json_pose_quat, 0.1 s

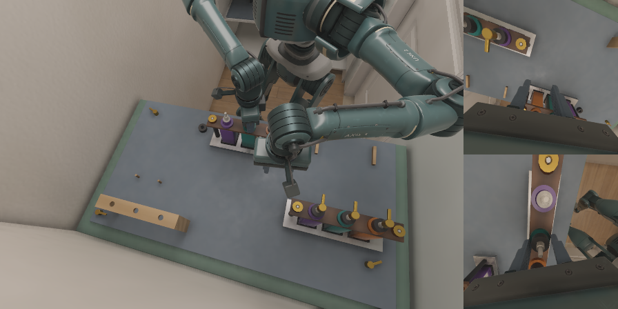R 369 175 162, 0 0 -100, -59 -81 0, 40. L 439 359 244, 0 0 -100, 66 -75 0, 41. Base. Camera 608 463 783, -19 -36 -91, -77 64 -9
{"right": {"position": [0.369, 0.175, 0.162], "rotation": [0.000, -0.950, 0.311, 0.001], "gripper": 0.040}, "left": {"position": [0.439, 0.359, 0.244], "rotation": [0.001, -0.935, -0.354, 0.001], "gripper": 0.041}, "base": [0.000, 0.000, 0.000]}

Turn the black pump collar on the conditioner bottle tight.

{"right": {"position": [0.370, 0.175, 0.162], "rotation": [0.000, -0.998, 0.063, 0.001], "gripper": 0.047}}
